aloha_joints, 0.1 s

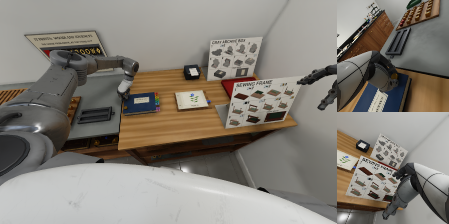R joints 7 135 -28 135 72 -18 61, 488 -466 1253, 0 0 -100, 100 0 0, 104, tips 9 -10 133, 25 112 135, 7 113 135, -11 113 131. L joints 69 46 -96 48 -84 96 -13, 602 397 932, 0 0 -100, 89 -45 0, 14, tips 16 -36 133, 26 -68 135, 6 -65 134, -11 -45 61. Torso joints 882. Base. Head 9 57. Camera 125 10 1566, 53 9 -84, 16 -99 0
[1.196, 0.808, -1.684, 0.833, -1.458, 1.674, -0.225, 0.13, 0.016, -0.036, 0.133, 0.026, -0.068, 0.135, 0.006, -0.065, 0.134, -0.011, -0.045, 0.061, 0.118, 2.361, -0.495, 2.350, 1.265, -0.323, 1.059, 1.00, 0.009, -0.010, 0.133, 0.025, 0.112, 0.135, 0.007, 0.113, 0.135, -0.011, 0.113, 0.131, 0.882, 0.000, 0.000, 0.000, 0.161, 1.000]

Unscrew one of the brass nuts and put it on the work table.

[1.128, 0.786, -1.591, 0.642, -1.278, 1.736, 0.027, 0.00, 0.019, -0.058, 0.125, 0.024, -0.058, 0.132, 0.006, -0.059, 0.131, -0.011, -0.046, 0.060, 0.119, 2.363, -0.496, 2.351, 1.266, -0.322, 1.059, 1.00, 0.009, -0.010, 0.133, 0.025, 0.112, 0.135, 0.007, 0.113, 0.135, -0.011, 0.113, 0.131, 0.882, 0.000, 0.000, 0.000, 0.160, 1.000]
